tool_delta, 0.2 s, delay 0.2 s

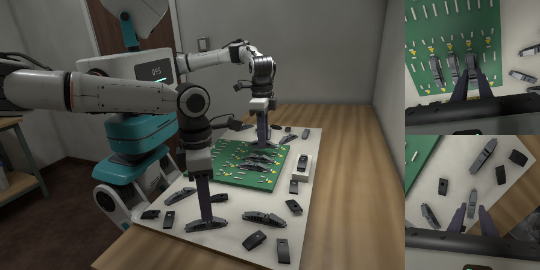R -36 362 443, 0 100 0, 7 0 -100, 34. L 169 357 751, 0 100 0, 47 0 88, 22. Base. Camera 426, -5 37 93, 99 12 0

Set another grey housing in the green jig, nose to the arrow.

R501499526 L500500520500500500478 B500500500
